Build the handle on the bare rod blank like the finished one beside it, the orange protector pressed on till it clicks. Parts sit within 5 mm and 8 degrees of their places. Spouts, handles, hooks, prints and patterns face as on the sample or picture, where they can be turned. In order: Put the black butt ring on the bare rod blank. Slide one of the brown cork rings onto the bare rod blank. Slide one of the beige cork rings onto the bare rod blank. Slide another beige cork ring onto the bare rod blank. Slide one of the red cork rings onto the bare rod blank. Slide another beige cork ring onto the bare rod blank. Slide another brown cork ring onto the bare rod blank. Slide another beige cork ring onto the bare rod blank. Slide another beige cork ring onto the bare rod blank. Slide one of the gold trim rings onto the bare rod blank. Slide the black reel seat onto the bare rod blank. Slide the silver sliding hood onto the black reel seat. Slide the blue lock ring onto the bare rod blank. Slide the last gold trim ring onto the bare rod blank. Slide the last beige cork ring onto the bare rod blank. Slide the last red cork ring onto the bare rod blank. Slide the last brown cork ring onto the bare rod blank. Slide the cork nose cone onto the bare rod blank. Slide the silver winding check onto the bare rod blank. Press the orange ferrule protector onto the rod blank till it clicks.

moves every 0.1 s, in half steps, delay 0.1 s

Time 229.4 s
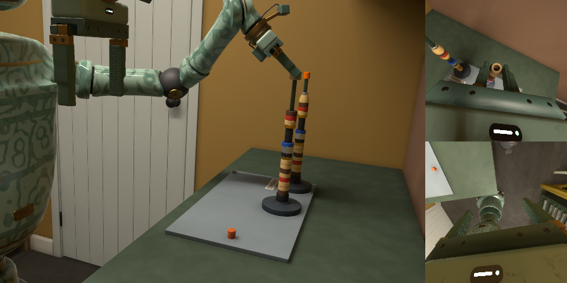C514 R456518385500600501472501404110e398481346 L551512500574567493490500400028e469526535

L500550500
L501570502
L500580500e489554515
L500580500
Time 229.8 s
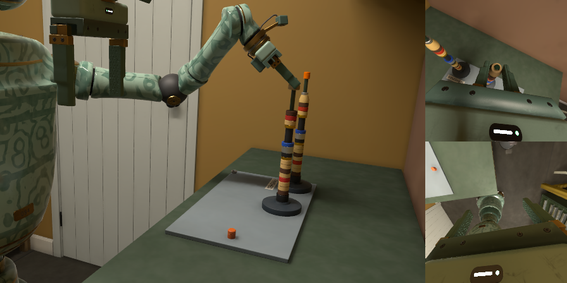C514 R456518384500600501472501404110e398481346 L551520500574567493490500400028e468531538

L503564500501500504500
L503544500
L503524500
hold
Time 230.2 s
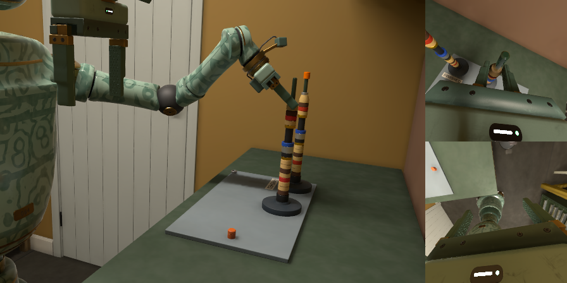C514 R456518384500600501472501404110e398481346 L551532500573568493490500400028e466539540

hold
hold
L500504500501500504518
L500500500
